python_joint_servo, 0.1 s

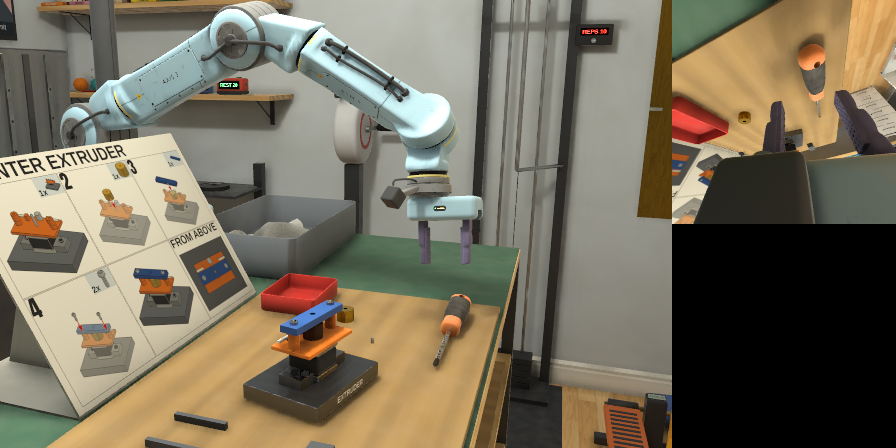R joints 12 60 13 63 -47 63 -88, 738 -111 96, 10 -23 -97, 98 -14 13, 50. Torso joints 576. Base. Camera 908 -1017 361, -32 92 -23, 94 33 0
arm.servo_j([0.205, 1.042, 0.222, 1.101, -0.813, 1.108, -1.531])
arm.gripper.move(0.050)
torso.move(0.576)
base.move(0.000, 0.000, 0.000)

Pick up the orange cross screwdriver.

arm.servo_j([0.202, 1.129, 0.223, 0.990, -0.845, 1.114, -1.645])
